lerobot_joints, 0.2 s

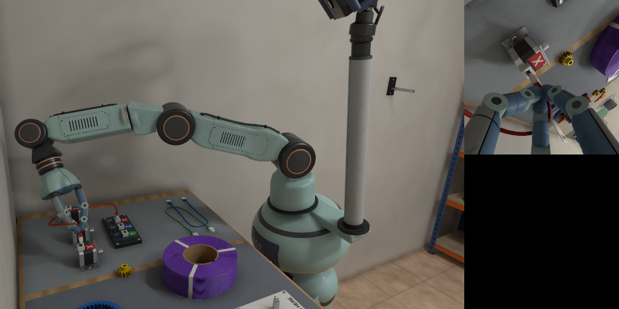R joints 15 59 33 28 103 -137, 580 -57 106, -27 50 -82, -44 70 57, 0, tips 0 -8 146, 6 2 149, -6 2 149. Torso joints 202. Base. Camera 668 796 552, -50 -82 -29, -86 51 6
{"j1.pos": 15.5, "j2.pos": 58.8, "j3.pos": 33.1, "j4.pos": 27.6, "j5.pos": 102.6, "j6.pos": -137.1, "grip.pos": 0, "thumb_x.pos": 0.0, "thumb_y.pos": -8.0, "thumb_z.pos": 146.3, "index_x.pos": 5.5, "index_y.pos": 1.8, "index_z.pos": 149.3, "middle_x.pos": -5.7, "middle_y.pos": 1.6, "middle_z.pos": 149.0, "t1.pos": 202.3, "forward.pos": 0.0, "left.pos": 0.0, "turn_left.pos": 0.0}

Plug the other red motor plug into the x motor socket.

{"j1.pos": 15.5, "j2.pos": 58.8, "j3.pos": 33.1, "j4.pos": 27.6, "j5.pos": 102.6, "j6.pos": -137.1, "grip.pos": 0, "thumb_x.pos": 0.0, "thumb_y.pos": -3.0, "thumb_z.pos": 144.2, "index_x.pos": -7.6, "index_y.pos": -4.3, "index_z.pos": 142.3, "middle_x.pos": 7.3, "middle_y.pos": -4.5, "middle_z.pos": 142.0, "t1.pos": 202.3, "forward.pos": 0.0, "left.pos": 0.1, "turn_left.pos": 0.0}
